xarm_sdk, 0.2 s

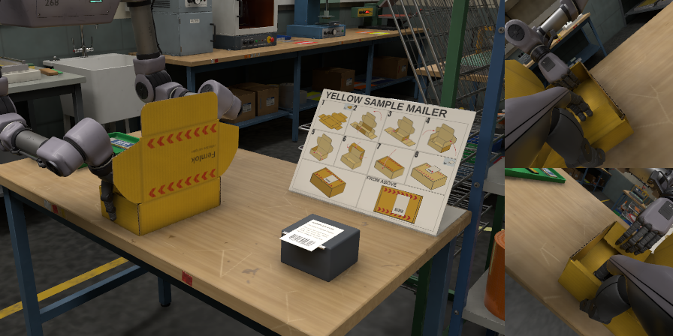R 303 -90 823, -1 -15 -99, -6 99 -15, 4, tips 15 37 124, 21 56 125, 5 54 124, -11 52 121, -29 52 109. L 319 127 861, 0 9 -100, 9 99 9, 58, tips 15 -11 125, 24 -84 125, 5 -85 125, -14 -83 122, -36 -83 109. Base. Camera 1269 -757 1342, -60 73 -33, 77 64 0
right.set_servo_cartesian([303.0, -89.8, 822.7, -171.2, -1.4, -176.5])
right.set_gripper_position(32)
right.move_thumb(15.3, 36.7, 123.8)
right.move_index(21.2, 56.2, 125.2)
right.move_middle(5.0, 54.4, 124.0)
right.move_ring(-11.2, 52.2, 120.8)
right.move_little(-29.2, 52.2, 108.6)
left.set_servo_cartesian([318.7, 127.3, 860.7, 175.1, -0.3, 175.0])
left.set_gripper_position(516)
left.move_thumb(15.3, -10.8, 124.6)
left.move_index(23.8, -83.5, 125.4)
left.move_middle(5.0, -84.7, 125.4)
left.move_ring(-14.0, -83.4, 121.7)
left.move_little(-35.6, -82.8, 109.4)
base.move(0.0, 0.0, 0.0)

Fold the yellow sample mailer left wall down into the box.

right.set_servo_cartesian([302.0, -89.8, 820.8, -171.3, -1.4, -176.4])
right.set_gripper_position(0)
right.move_thumb(19.0, 68.6, 107.8)
right.move_index(20.2, 40.9, 118.9)
right.move_middle(5.0, 47.0, 120.7)
right.move_ring(-11.5, 50.3, 120.0)
right.move_little(-28.9, 52.1, 108.5)
left.set_servo_cartesian([318.3, 130.5, 847.7, 176.5, -0.3, 174.0])
left.set_gripper_position(271)
left.move_thumb(16.2, -31.8, 121.6)
left.move_index(22.8, -72.5, 124.4)
left.move_middle(5.0, -77.7, 124.4)
left.move_ring(-14.0, -78.4, 121.7)
left.move_little(-34.6, -78.8, 109.4)
base.move(0.0, -0.1, 0.0)
